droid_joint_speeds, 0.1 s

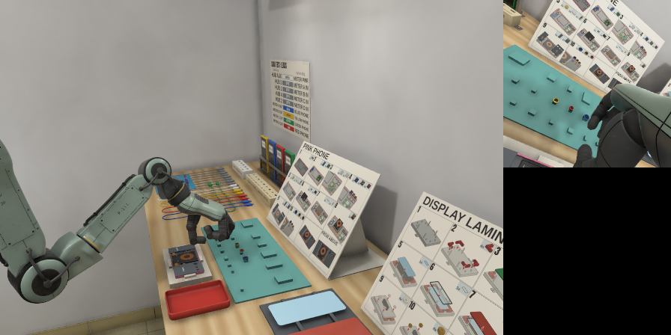R joints -45 4 118 -21 -90 30, 468 306 71, 2 1 -100, 99 15 2, 15, tips 22 32 128, 23 81 130, 8 52 90, -13 49 80. Torso joints 635. Camera 619 -724 603, -3 96 -29, 100 1 -5

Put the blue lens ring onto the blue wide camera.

[0.25, 0.09, -0.15, 0.30, 0.25, -0.44, 0.91, 0.000, 0.022, 0.001, 0.004, -0.014, 0.000, 0.000, 0.000, 0.000, 0.000, 0.000, 0.000, 0.000]
